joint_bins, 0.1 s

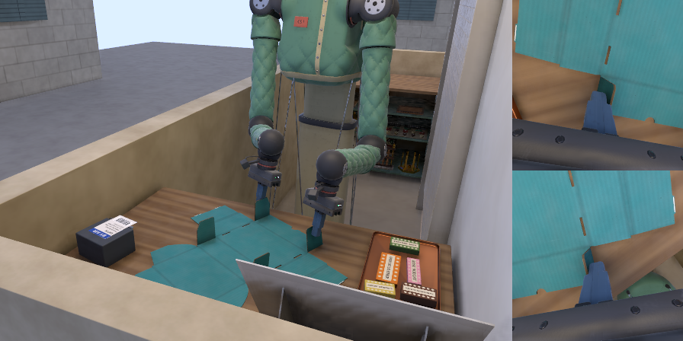R joints 15 -6 -33 91 -6 -99 50, 695 90 62, 19 -7 -98, -31 -95 1, 0. L joints 14 9 1 92 12 -95 -19, 774 330 62, 20 -6 -98, -31 -95 0, 0. Torso joints 943. Base. Camera 1795 709 709, -80 -46 -39, -51 86 2

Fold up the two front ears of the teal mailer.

130 126 126 122 128 131 131 0 126 126 126 129 126 130 130 0 128 128 128 128
